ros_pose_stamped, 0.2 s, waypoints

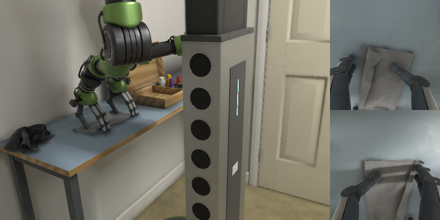R 367 -74 17, -3 0 -100, -99 -10 3, 74, tips 0 -18 144, 12 74 147, -12 74 147. L 355 106 18, -3 -1 -100, 99 11 -3, 76, tips 0 20 145, 12 -74 147, -12 -73 146. Base. Camera -485 834 443, 53 -78 -33, -83 -55 -4
right_pose: {position: {x: 0.3671, y: -0.0740, z: 0.0171}, orientation: {x: 0.743, y: -0.669, z: -0.010, w: 0.011}}
right_gripper: {position: 0.0744}
right_thumb: {thumb_x: 0.0000, thumb_y: -0.0178, thumb_z: 0.1442}
right_index: {index_x: 0.0115, index_y: 0.0735, index_z: 0.1470}
right_middle: {middle_x: -0.0115, middle_y: 0.0738, middle_z: 0.1467}
left_pose: {position: {x: 0.3546, y: 0.1062, z: 0.0178}, orientation: {x: -0.668, y: -0.744, z: 0.012, w: 0.007}}
left_gripper: {position: 0.0762}
left_thumb: {thumb_x: 0.0000, thumb_y: 0.0197, thumb_z: 0.1448}
left_index: {index_x: 0.0115, index_y: -0.0738, index_z: 0.1470}
left_middle: {middle_x: -0.0115, middle_y: -0.0735, middle_z: 0.1465}
base: {forward: 0.0000, left: 0.0000, turn_left: 0.000}

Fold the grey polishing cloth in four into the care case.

right_pose: {position: {x: 0.3674, y: -0.0749, z: 0.0146}, orientation: {x: 0.743, y: -0.669, z: -0.011, w: 0.013}}
right_gripper: {position: 0.0757}
right_thumb: {thumb_x: 0.0000, thumb_y: -0.0188, thumb_z: 0.1439}
right_index: {index_x: 0.0115, index_y: 0.0741, index_z: 0.1468}
right_middle: {middle_x: -0.0115, middle_y: 0.0738, middle_z: 0.1468}
left_pose: {position: {x: 0.3410, y: 0.0659, z: 0.0283}, orientation: {x: -0.658, y: -0.745, z: 0.108, w: -0.025}}
left_gripper: {position: 0.0774}
left_thumb: {thumb_x: 0.0000, thumb_y: 0.0207, thumb_z: 0.1447}
left_index: {index_x: 0.0115, index_y: -0.0737, index_z: 0.1470}
left_middle: {middle_x: -0.0115, middle_y: -0.0739, middle_z: 0.1463}
base: {forward: 0.0000, left: -0.0003, turn_left: 0.000}
